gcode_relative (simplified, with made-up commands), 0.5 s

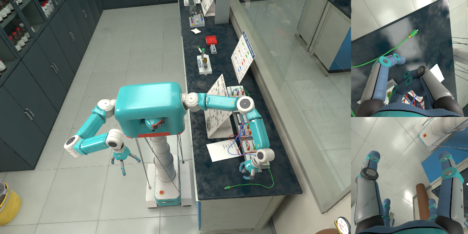R 401 -121 1176, 0 0 -100, 0 100 0, 126, tips 0 -73 123, 72 0 123, 0 72 123, -72 0 123. L 415 533 980, -2 -41 -91, 37 -85 38, 0, tips 0 -18 96, 20 0 123, 0 16 67, -20 0 123. Base. Camera 1050 222 2226, -67 -5 -74, 3 100 -8

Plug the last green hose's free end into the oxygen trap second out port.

T2 G91 G1 X21.1 Y-43.5 Z-57.8 A-17.3 B-14.4 C-3.7 S0.0
